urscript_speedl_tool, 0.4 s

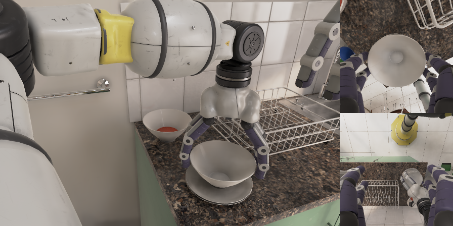R 365 136 427, 0 100 0, -94 0 -35, 202, tips 29 -117 235, 29 116 235, -29 116 235, -29 -116 235. L 154 438 558, 0 100 0, 98 0 -22, 180, tips 29 104 236, 29 -101 236, -29 -101 236, -29 104 235. Camera 531, 0 46 89, 100 -1 0

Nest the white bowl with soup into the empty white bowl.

speedl(in_tool([0.000, 0.000, 0.000, 0.00, 0.00, 0.00]), a=5) # right
rq_move(0) # right
set_thumb([0.000, 0.000, 0.000]) # right
set_index([0.000, 0.000, 0.000]) # right
set_middle([0.000, 0.000, 0.000]) # right
set_ring([0.000, 0.000, 0.000]) # right
speedl(in_tool([0.000, 0.000, -0.036, 0.00, 0.00, 0.00]), a=5) # left
rq_move(1) # left
set_thumb([0.000, 0.021, -0.003]) # left
set_index([0.000, -0.023, -0.002]) # left
set_middle([0.000, -0.026, -0.002]) # left
set_ring([0.000, 0.021, 0.000]) # left
